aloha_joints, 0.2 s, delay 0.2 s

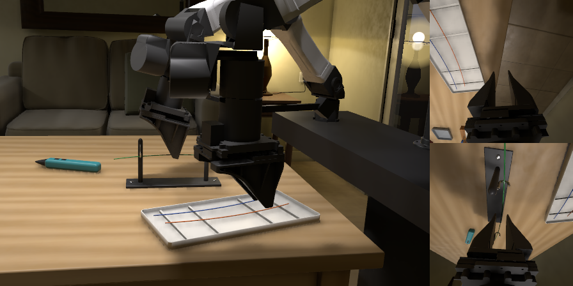R joints 25 49 66 52 97 28, 499 -95 76, 26 -2 -97, 6 100 0, 22. L joints 7 35 86 59 90 19, 425 236 98, -1 -1 -100, -20 98 -1, 28. Camera 645 825 329, -23 -94 -24, -97 23 4
[0.131, 0.612, 1.499, 1.036, 1.564, 0.337, 0.37, 0.440, 0.852, 1.159, 0.900, 1.697, 0.482, 0.29]

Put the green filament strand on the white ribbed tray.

[0.131, 0.612, 1.499, 1.036, 1.564, 0.337, 0.37, 0.439, 0.853, 1.159, 0.900, 1.697, 0.482, 0.00]
